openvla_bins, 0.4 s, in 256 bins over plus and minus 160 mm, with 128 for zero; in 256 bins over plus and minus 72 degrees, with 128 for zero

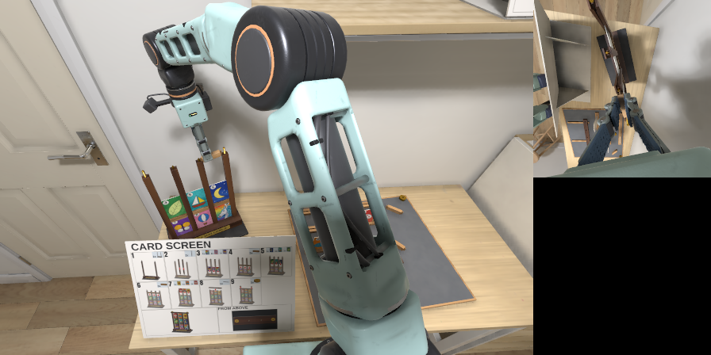R -169 -69 714, 10 67 74, -43 -64 64, 12. Base. Camera 830, 0 -69 -72

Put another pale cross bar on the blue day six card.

130 130 131 126 124 132 0 128 128 128
